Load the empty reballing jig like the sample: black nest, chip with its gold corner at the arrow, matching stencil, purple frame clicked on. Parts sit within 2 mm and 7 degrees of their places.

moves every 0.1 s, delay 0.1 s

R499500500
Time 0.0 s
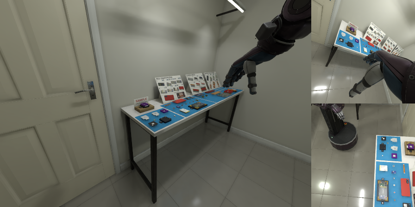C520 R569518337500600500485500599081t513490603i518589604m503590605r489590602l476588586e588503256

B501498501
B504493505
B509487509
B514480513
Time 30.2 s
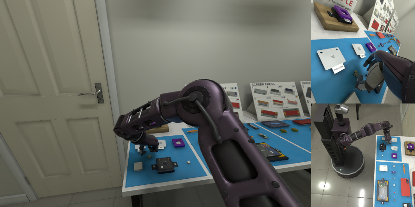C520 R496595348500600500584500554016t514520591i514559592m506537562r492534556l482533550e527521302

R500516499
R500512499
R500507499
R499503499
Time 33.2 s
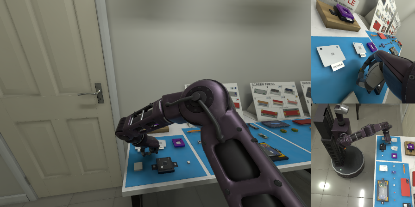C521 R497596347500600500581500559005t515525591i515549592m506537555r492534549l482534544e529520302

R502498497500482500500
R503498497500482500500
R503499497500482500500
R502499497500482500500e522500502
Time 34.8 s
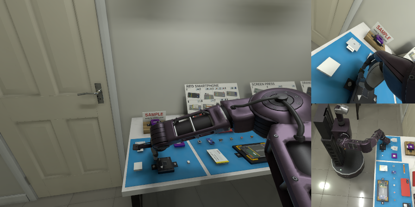C521 R503595343500600500488500599006t515525591i515549592m506538554r492535548l482535543e566525302

R503500497500483500500
R503500496500482500500
R503500496500482501500
R503500497500482501500
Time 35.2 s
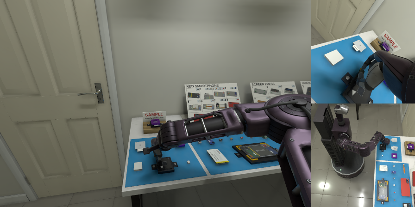C521 R504595342500600500463500593006t515525591i515549592m506538554r492535548l482535543e573527301

R503499497500482500500
R503499497500482500500
R503499497501483500500e515512497
R503500497501482500500
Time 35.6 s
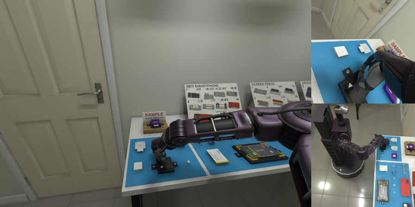C520 R506595341500600500440500580006t515525591i515549592m506538554r492535548l482535543e580530299

R504500497500482500500
R503499497500482500500
R503500496500482500500
R503500496500482500500
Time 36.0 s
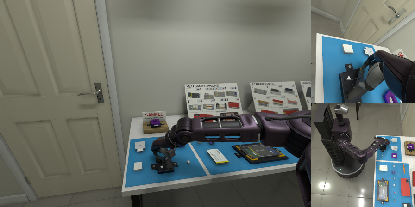C520 R508594340499600500421499562006t515525591i515549592m506538554r492535548l482535543e585535298

R503500497500482500500
R503500497500482500500
R503500497500482500500
R503499497500482500500
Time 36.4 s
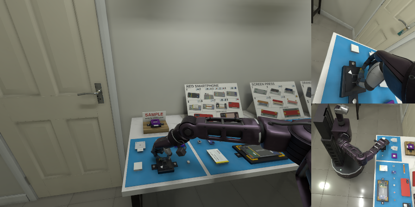C521 R509595339499600500408499539006t515525591i515549592m506538554r492535548l482535543e588540298

R503500497500481500500
R503500496500482500500
R503500496500482500500
R503500497501482499500e497505504
